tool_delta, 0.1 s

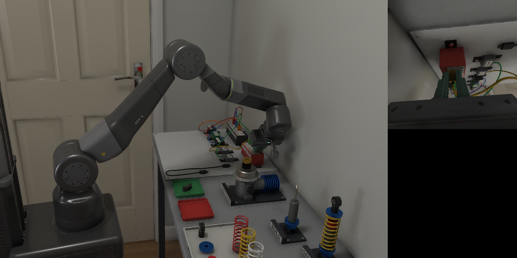R 256 609 1283, -13 76 64, -98 0 -20, 13. Base. Camera 1503, 1 39 92, 100 -2 0

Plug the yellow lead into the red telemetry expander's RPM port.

R500500500500500500515 B500500500
